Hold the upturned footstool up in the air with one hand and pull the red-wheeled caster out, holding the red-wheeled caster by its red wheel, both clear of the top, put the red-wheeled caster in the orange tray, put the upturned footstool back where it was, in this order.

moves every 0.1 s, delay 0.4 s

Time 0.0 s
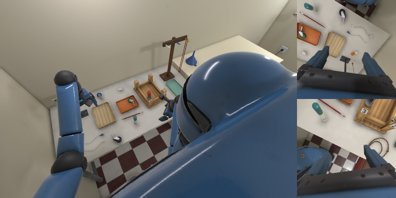C553 R525692365471592526542488590094e528655272 L419656347500600500429500430094e436622273

hold
B502499498
B506497491
B512495483
B518493475
B523490467
B527487461
R500501502 L500501502 B530486457
B532485454
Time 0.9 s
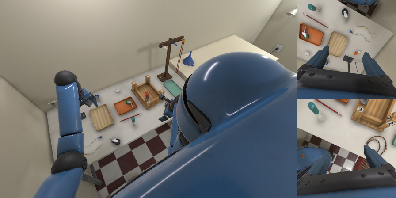C553 R525691365471592527542487590094e528655273 L418655348500600500429500430094e436622273

B533485451
B533485451
B532485453
B530486457
B526488462
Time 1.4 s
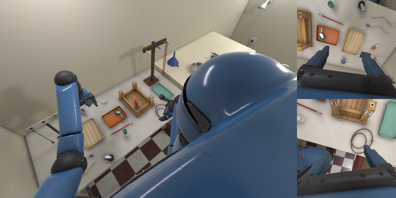C553 R525692365471592526542488590094e528655271 L419656347500600500429500430094e437622270

B522490467
B518492474
B512495483
B506498492
hold
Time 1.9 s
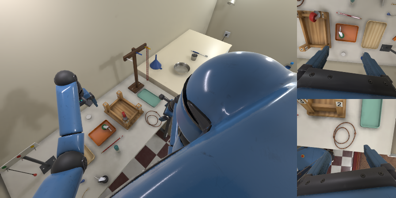C553 R525692364471592526542488590094e529655271 L419656347500600500429500430094e437621270

hold
hold
hold
hold
hold
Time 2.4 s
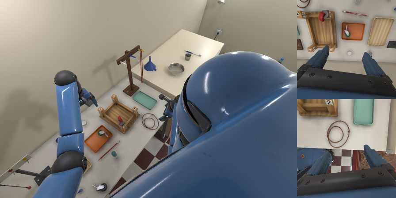C553 R525692365471592526542488590094e528655272 L419656347500600500429500430094e437622273

hold
hold
R499499499501498500477 L500499499500500500460
R495500499503491500500 L500499499501500500500
R489502499505482499500 L500500500502500501500
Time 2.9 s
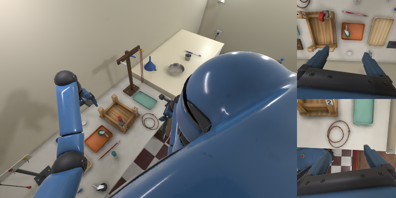C553 R525692365471592526542488590094e528655272 L419656347500600500429500430094e436622273

R484504499508473499500 L500500501503500501500
R481504498510467499500 L500499502504500501500
R480503497511464499500 L500500501504500501500
R479503497512464500500 L500500500504500501500
R479503497513464501500 L500500501505500501500
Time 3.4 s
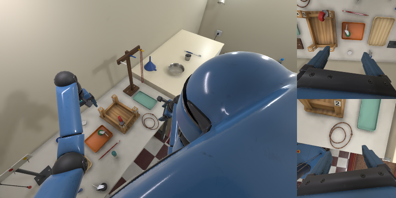C553 R521692365467591525523482596077e528655272 L419656347499600502429501430083e437622273

R480503497514465501500 L499499501506500501500
R480502497515466502500 L500500501506501501500
R480501496516466503500 L501500502505502500500
R480501496518466503500 L502501501504503498500
R480502495519467504500 L503502501502505497500
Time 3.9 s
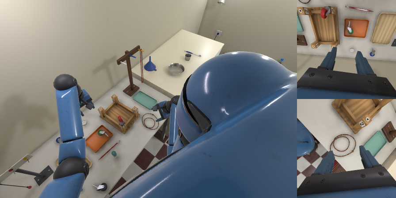C553 R510694363452586518459460582071e529655274 L418656348497599511429506430054e437626270

R480501495519467505500 L504502501501507496500
R480500495520468505500 L505502501501507496500
R481500495521469506500 L505502500501507496500
R481500495521470507500 L505502500500507495500
R481500495522471507500 L504502500500506495500
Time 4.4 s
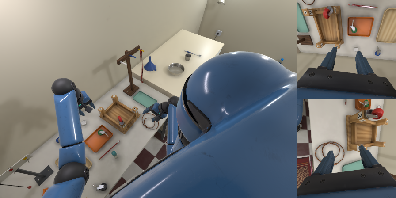C553 R498696361438578509426438525071e529655276 L419656349501598518425513436054e437629267

R481500495524471508500 L504501500501506495500
R481499494525472509500 L504501500501506496500
R482498494525473509500 L504501500500506496500
R482498494525474510500 L504501500500506496500
R482499494526475511500 L504501500500505497500
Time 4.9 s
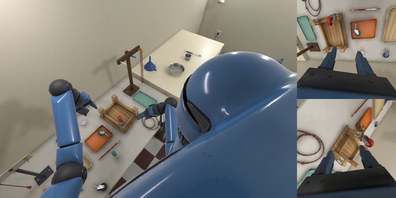C553 R488696358426568499440434455071e530655278 L422657349512598518418520446054e436629266

R483499494527476512500 L502501500499503497500
R483499494528477512500 L501500499499502498500
R481504494527479512500 L501500499499502498500
R481511494523482510500 L502501500500503498500
R485516496514489506500
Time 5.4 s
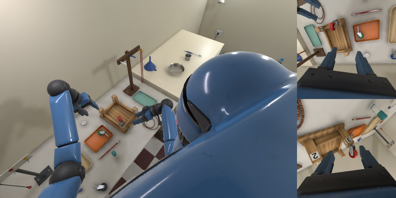C553 R477695355417555490486462409071e530655281 L424658349521596517415526455054e434628267

R490517498 L501500500500501499500
R496511499
hold
hold
R500499499
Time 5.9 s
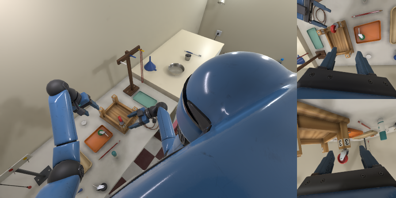C553 R468701352413545482520500402071e529655285 L425659349524596515414529458054e433627267

R498500499
R491505499
R482511499
R475514499
R473515498
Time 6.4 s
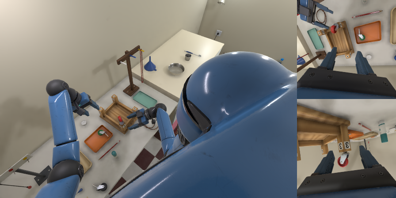C553 R467702352413545483519500402071e529655286 L425659349525596515414529458054e433627268

R477513498501501500500
R482510498
R485507497
R487506497500500500460
R492504499500500500460
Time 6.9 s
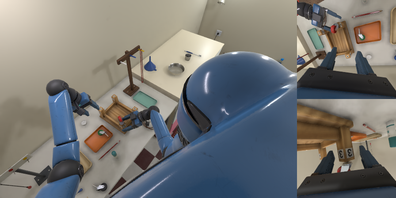C553 R456709351413545483519500402071e527655289 L425659349525596515414529458054e433627267

R497501499500500500460
hold
R500500500500500500460
R500500500500500500460
R500500500500500500490
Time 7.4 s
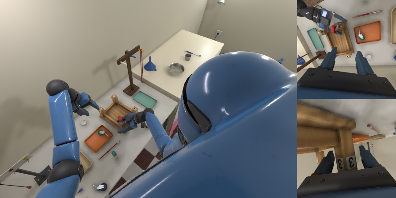C553 R449713350413545483519500402070e526654291 L425659349525596515414529458054e433627268

R500500500500500500490
R500499500499500500490 L500500500501501499500
R500493500497500498500 L502499501504504497500
R501484499494500496500 L505497501507507493500
R501476498491500494500 L508496501510510490500
R501471497490500493500 L509496500513512487500
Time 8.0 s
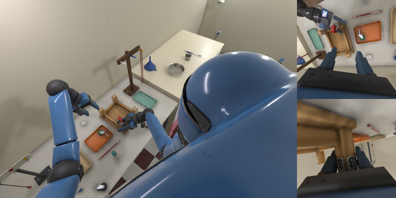C553 R449713350413545483519500402049e526654291 L425659349525596515414529458054e433627268

R502466497490500494500 L509495500515513486500
R501464497491500495500 L510494501516514486500
R501461498494498496500 L510495500515514486500
R501459497497496497500 L509494500515513486500
R501458493499494498500 L510493499515513486500
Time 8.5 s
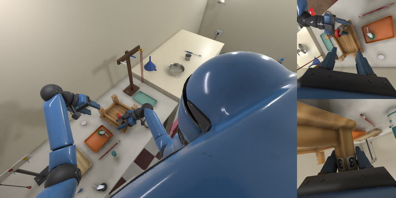C553 R449704350417551477518486403049e526654290 L428657349542588524415547477054e431629264

R502460489500491500500 L510493498515514486500
R502467489502491502500 L509493498514513486500
R501478491503493502500 L507494498513512487500
R500488496503496502500 L506495498510510490500
R500494500503498502500 L504496498507506493500
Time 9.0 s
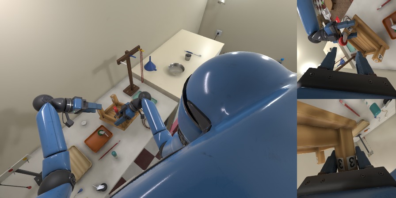C553 R450684346425555465520468407049e525654293 L433655350570564532430569515054e426631260

L503498498504503497500
hold
L501499499
hold
hold
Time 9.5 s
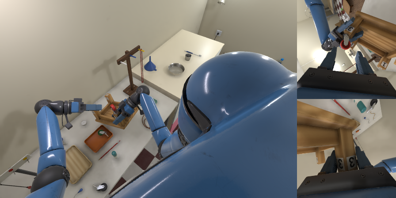C553 R451675343429555456530467410049e524654295 L437652349587541527451576543054e423627262

hold
hold
R500497499 L501499498
hold
R501497499
hold
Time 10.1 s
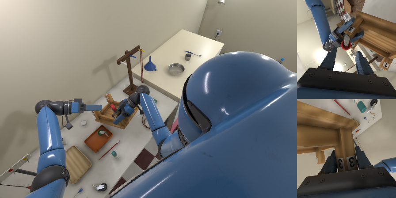C553 R451675343429555456530468410049e523654295 L437652349588540527452576545054e423627263

hold
L510503502501503499500
L519508505503506498500
L524510506503506498500
L525510506502505499500
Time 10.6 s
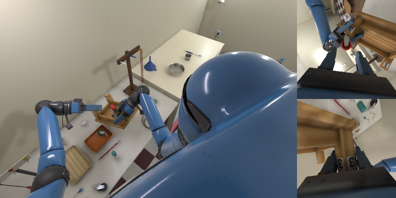C553 R451674343429555456530468410049e523654295 L437652349588540527452575545054e423627262

L522507505502504500500
L516505502
L513505501500500500500
L512504501500499500460
L508503500500500500460
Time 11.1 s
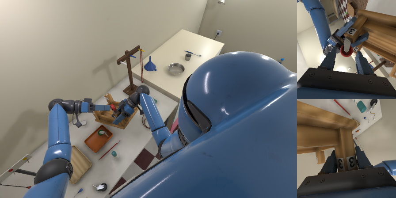C553 R451674343429555456530468410049e523654295 L448656352591536520459575552054e425624267

L504501500500500500460
hold
hold
L500499498500500500460
hold
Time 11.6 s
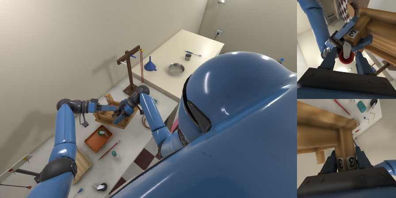C553 R451674343429555456530468410049e523654295 L454659354591536519459575552054e429624268

hold
hold
hold
hold
L500497501
L498494503
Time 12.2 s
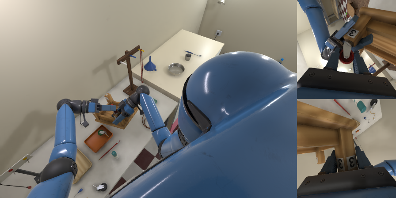C553 R451674343429555456530468410049e523654295 L454659354591536519459575552039e429624268

L497491504
L496489504
L495487505
L495486505
L494485505
L494484505
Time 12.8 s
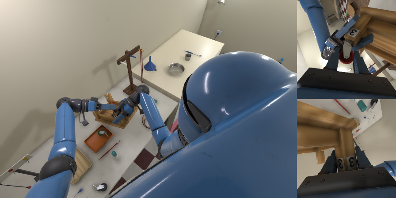C553 R450674343428555456530468410049e523653296 L454657354591537519459575552039e428622270

L494483505
L495482505
L498490502
L500496500
hold
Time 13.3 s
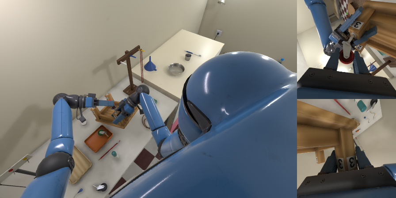C553 R451674343429555456530468410049e523653296 L451651357591537519459575552039e427620271

hold
L494496500502497503500
L486496500504494506500
L478507497506491510500
L473520493508488514500
L470527490509486516500
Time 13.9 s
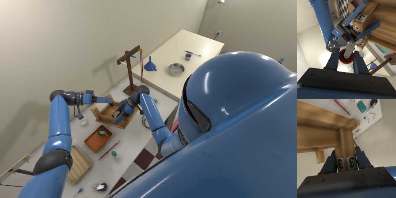C553 R451674343429555456530468410049e523654295 L450648358591536519459575552039e426618273

L470529488509486517500
L470531487508487518500
L470535485508488518500
L470537484508489519500
L470539482507490519500
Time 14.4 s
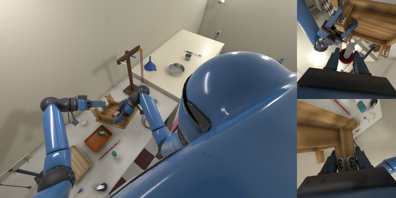C553 R451674343429555456530468410049e524654295 L437655356576551541435557550039e427631260

L471540481506491519500
L473541481506492518500
L475541480506493518500
L476540480505494517500
L478538480504495517500
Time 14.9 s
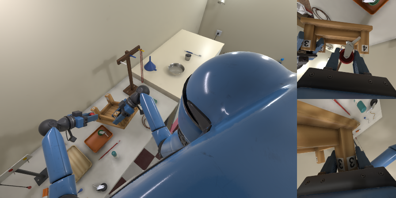C553 R451674343429555456530468410049e523654295 L420675348543564563411522539039e433645241

L480536481503495516500
L485527485503496512500
L490517490502498508500
L495508495
hold
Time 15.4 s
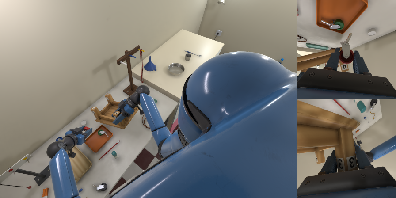C553 R451674343429555456530468410049e523654295 L406697338513567573405487528039e440651226

hold
L501499499
hold
hold
L503508500
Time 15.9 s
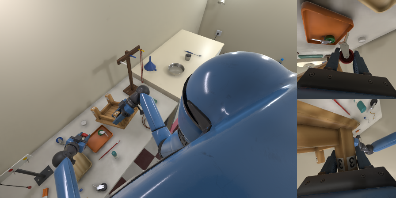C553 R451674343429555456530468410049e523654295 L401706333501566575406474524039e442653222

L505516500
L505516500
L506513499
L510509497
L513506495
L513505495
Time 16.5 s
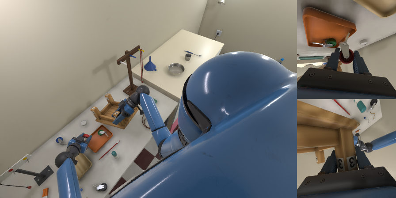C553 R451674343429555456530468410049e523654295 L402711334501566575406474524039e442653223

L513506496
L512508496
L510509497
L508509497
L507507497500500500518
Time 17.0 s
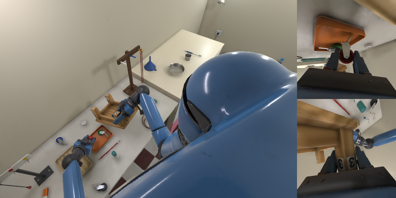C553 R451674343429555456530468410049e523654296 L408716332501565576406474524039e444653221

L505504498
hold
hold
L500499500
hold
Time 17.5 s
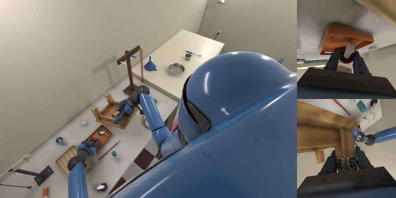C553 R451674343429555456530468410049e524654295 L412720331501566576406474524039e446654219

hold
hold
hold
R500507505503503501500 L500486496
R499518510503507501500 L500473491
